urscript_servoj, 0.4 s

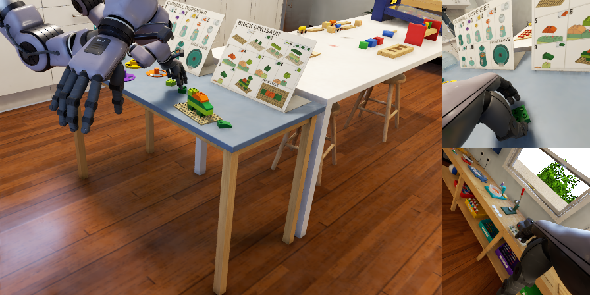R joints 40 -4 75 -51 -107 67, 574 -363 346, -3 -14 -99, 9 -99 13, 96, tips 15 -12 123, 26 105 124, 5 106 125, -16 106 122, -40 102 103. L joints -33 29 93 -18 -66 140, 218 564 35, 31 11 -94, 33 -94 0, 45, tips 15 -16 124, 23 -76 125, 5 -78 125, -11 -40 66, -27 -37 59. Torso joints 621. Base. Camera 1041 -899 677, -34 80 -49, 90 42 6
servoj([0.6974, -0.0689, 1.3144, -0.8871, -1.8679, 1.1734]) # right
rq_move(0) # right
set_thumb([0.015, -0.012, 0.123]) # right
set_index([0.026, 0.105, 0.124]) # right
set_middle([0.005, 0.106, 0.125]) # right
set_ring([-0.016, 0.106, 0.122]) # right
set_little([-0.040, 0.102, 0.103]) # right
servoj([-0.5779, 0.5067, 1.6258, -0.3093, -1.1511, 2.4392]) # left
rq_move(134) # left
set_thumb([0.015, -0.016, 0.124]) # left
set_index([0.023, -0.076, 0.125]) # left
set_middle([0.005, -0.078, 0.125]) # left
set_ring([-0.011, -0.040, 0.066]) # left
set_little([-0.027, -0.037, 0.059]) # left
set_torso([0.621])
set_base([0.000, 0.000, 0.0000])

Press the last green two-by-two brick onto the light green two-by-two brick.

servoj([-0.5432, 0.4708, 1.5521, -0.3490, -1.1073, 2.4382]) # left
rq_move(161) # left
set_thumb([0.015, -0.021, 0.124]) # left
set_index([0.023, -0.070, 0.125]) # left
set_middle([0.005, -0.071, 0.125]) # left
set_ring([-0.012, -0.040, 0.065]) # left
set_little([-0.027, -0.038, 0.059]) # left
